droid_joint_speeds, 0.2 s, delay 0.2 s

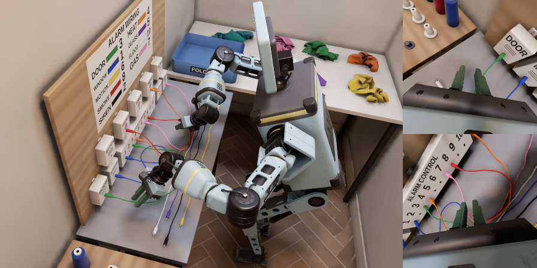R joints 135 -6 -106 95 -113 93 -33, 518 58 913, 63 -24 -74, -60 -75 -27, 14. L joints 145 74 -119 111 53 -73 83, 558 503 919, 50 41 -76, 63 -77 0, 23. Torso joints 354. Base. Camera 248 1186 1975, 11 -72 -69, -97 -22 9

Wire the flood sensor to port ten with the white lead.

[0.25, 0.28, -0.30, 0.23, 0.55, 0.05, 0.43, 0.93, -0.04, -0.03, -0.02, 0.07, 0.00, -0.44, 0.64, 0.82, -0.003, 0.000, 0.000, 0.00]
